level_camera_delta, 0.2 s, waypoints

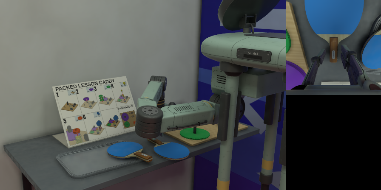R 66 588 1496, -2 100 3, -80 1 -59, 46. Base. Camera 643, 0 26 97, 100 0 0

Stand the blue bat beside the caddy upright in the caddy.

R500470499501501500500 B500500500
